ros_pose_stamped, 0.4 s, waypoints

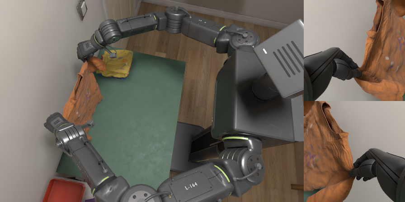R 695 -131 425, 26 -4 -96, 82 54 20, 0, tips 12 37 105, 18 45 106, 4 43 107, -10 38 103, -23 40 92. L 697 171 425, 26 3 -96, -81 55 -20, 0, tips 15 -31 106, 17 -43 106, 4 -37 104, -11 -38 102, -23 -40 92. Base. Camera 364 283 1155, 1 -36 -93, -98 -19 7
right_pose: {position: {x: 0.6950, y: -0.1307, z: 0.4250}, orientation: {x: 0.476, y: 0.869, z: 0.046, w: 0.125}}
right_gripper: {position: 0.0000}
right_thumb: {thumb_x: 0.0123, thumb_y: 0.0367, thumb_z: 0.1053}
right_index: {index_x: 0.0180, index_y: 0.0452, index_z: 0.1064}
right_middle: {middle_x: 0.0041, middle_y: 0.0427, middle_z: 0.1071}
right_ring: {ring_x: -0.0101, ring_y: 0.0379, ring_z: 0.1026}
right_little: {little_x: -0.0227, little_y: 0.0397, little_z: 0.0918}
left_pose: {position: {x: 0.6968, y: 0.1711, z: 0.4249}, orientation: {x: -0.471, y: 0.872, z: -0.050, w: 0.123}}
left_gripper: {position: 0.0000}
left_thumb: {thumb_x: 0.0150, thumb_y: -0.0313, thumb_z: 0.1060}
left_index: {index_x: 0.0172, index_y: -0.0427, index_z: 0.1056}
left_middle: {middle_x: 0.0039, middle_y: -0.0372, middle_z: 0.1039}
left_ring: {ring_x: -0.0106, ring_y: -0.0380, ring_z: 0.1017}
left_little: {little_x: -0.0232, little_y: -0.0395, little_z: 0.0920}
base: {forward: 0.0000, left: 0.0000, turn_left: 0.000}

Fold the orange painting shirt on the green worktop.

right_pose: {position: {x: 0.6906, y: -0.1328, z: 0.4277}, orientation: {x: 0.476, y: 0.869, z: 0.047, w: 0.126}}
right_thumb: {thumb_x: 0.0156, thumb_y: 0.0636, thumb_z: 0.0934}
right_index: {index_x: 0.0162, index_y: 0.0269, index_z: 0.0984}
right_middle: {middle_x: 0.0042, middle_y: 0.0327, middle_z: 0.1018}
right_little: {little_x: -0.0226, little_y: 0.0397, little_z: 0.0918}
left_pose: {position: {x: 0.6927, y: 0.1700, z: 0.4280}, orientation: {x: -0.470, y: 0.872, z: -0.050, w: 0.124}}
left_thumb: {thumb_x: 0.0157, thumb_y: -0.0597, thumb_z: 0.0930}
left_index: {index_x: 0.0162, index_y: -0.0269, index_z: 0.0984}
left_middle: {middle_x: 0.0040, middle_y: -0.0340, middle_z: 0.1015}
left_ring: {ring_x: -0.0106, ring_y: -0.0379, ring_z: 0.1018}
left_little: {little_x: -0.0231, little_y: -0.0395, little_z: 0.0920}
base: {forward: 0.0152, left: 0.0059, turn_left: 0.000}
